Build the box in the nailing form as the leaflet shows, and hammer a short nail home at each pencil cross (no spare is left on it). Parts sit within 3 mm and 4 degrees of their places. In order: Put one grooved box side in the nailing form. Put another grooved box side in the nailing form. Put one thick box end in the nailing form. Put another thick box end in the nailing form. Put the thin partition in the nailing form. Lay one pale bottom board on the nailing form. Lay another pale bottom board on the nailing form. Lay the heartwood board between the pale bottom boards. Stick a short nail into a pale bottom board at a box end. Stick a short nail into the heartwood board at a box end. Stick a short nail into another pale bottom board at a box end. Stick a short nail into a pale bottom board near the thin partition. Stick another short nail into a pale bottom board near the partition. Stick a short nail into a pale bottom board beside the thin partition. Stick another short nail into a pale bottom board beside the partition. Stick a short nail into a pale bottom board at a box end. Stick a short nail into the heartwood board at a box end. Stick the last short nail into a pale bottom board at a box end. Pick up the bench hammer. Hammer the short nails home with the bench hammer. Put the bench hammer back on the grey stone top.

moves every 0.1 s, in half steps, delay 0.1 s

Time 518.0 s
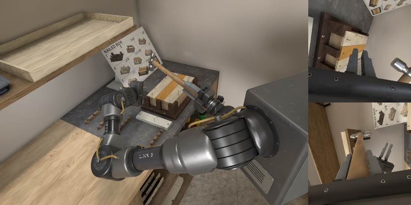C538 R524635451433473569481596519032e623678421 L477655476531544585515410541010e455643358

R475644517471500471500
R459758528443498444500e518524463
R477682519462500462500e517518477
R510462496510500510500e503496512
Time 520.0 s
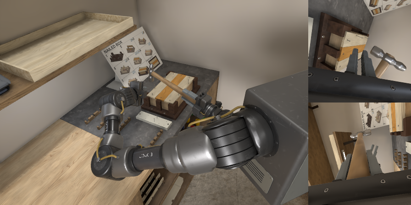C538 R522643452432479570485598515032e624678421 L477655476531544585515410541010e455643358

R479658517464500466500e509514478
R508462498508500510500e500498506
R527350485527500527500e491486524
R527340483529500531500e485482527
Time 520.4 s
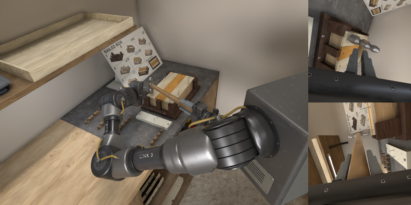C538 R520660453430493571495600505032e626680418 L477655476530544585515410541010e455643358

R496518500494500494500e498500498
R469696519456500456500e507514472
R479658517466502465500e509514476
R508466498508500510500e502498506
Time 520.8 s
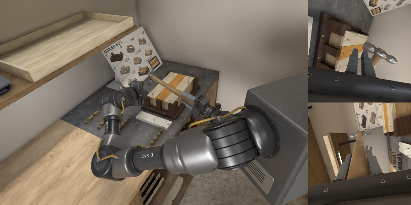C538 R520659453430497571498600503032e625680419 L477655476530544585515410541010e455643358

R529352483531500529500e495488524
R527342483531500531500e487484527
R496516500494500496500e498500496
R469696521454500456500e507516472
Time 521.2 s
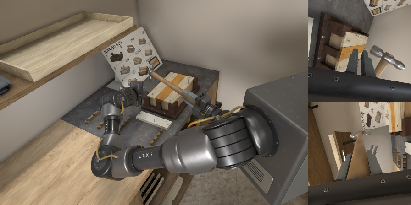C538 R522644452432479570485598515032e624678421 L477655476531544585515410541010e455643358

R479658517466500465500e509514478
R508466498510500510500e502498506
R529352483529500529500e493486524
R531316479536500536500e483478531
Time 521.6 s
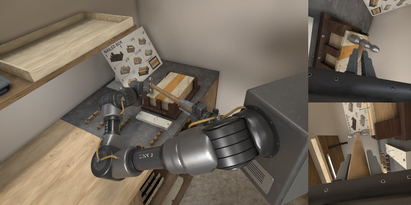C538 R519660453430493571496600505032e626680419 L477655476530544585515410541010e455643358

R523368483529500529500
R510438492
R502488500
hold
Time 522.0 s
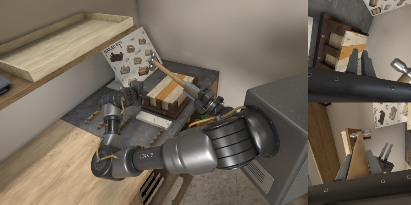C538 R524636450433471569480596521032e624677423 L477655476531544585515410541010e455643358

hold
hold
R498520502500498498500
R477648519471498469500e519516483
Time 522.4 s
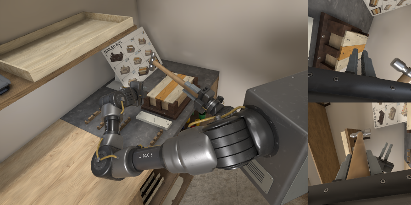C538 R524636451433472569480596520032e623677423 L477655476531544585515410541010e455643358

R461756532446498446500e521524471
R479668519464500466500e513516479
R510460494511500512500e500498506
R527346481529500529500e491486522
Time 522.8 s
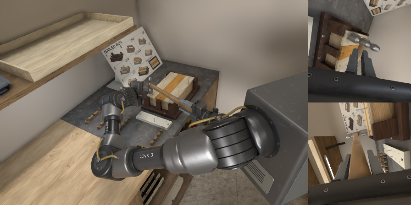C538 R519665454429498571499600501037e626680419 L477655476530544585515410541010e455643358

R527340481531502531500e485482523
R496516502494500494500e498498498
R471696521454500456500e509516476
R481656519466500465500e511514481
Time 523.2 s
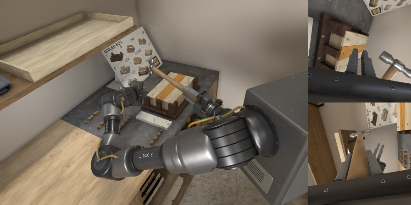C538 R522645452431480569486598514032e625678422 L477655476530544585515410541010e455643358

R508464498510500510500e500498506
R525350483529500525500e491484522
R525340481529500529500e485482525
R496514500494500494500e498500498
